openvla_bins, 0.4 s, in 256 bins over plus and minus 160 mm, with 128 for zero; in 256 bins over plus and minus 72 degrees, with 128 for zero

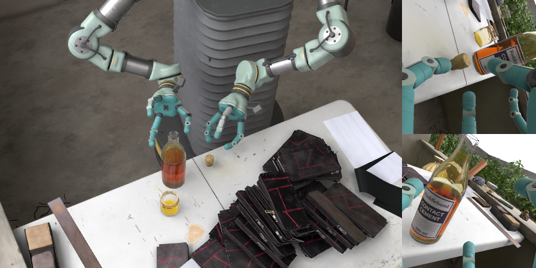R -106 -16 1735, -4 70 -72, -100 -4 2, 116, tips 0 -66 146, 57 33 147, -57 33 147. L 52 15 1809, -43 84 -33, -8 -41 -91, 50, tips 0 33 146, 29 -16 147, -28 -16 147. Camera 1491, 3 -61 -79

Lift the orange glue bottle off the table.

137 134 144 136 127 128 209 128 128 128 128 128 128 128 128 128 128 128 128 128 128 128 91 128 128 128 128 128 128 128 128 128
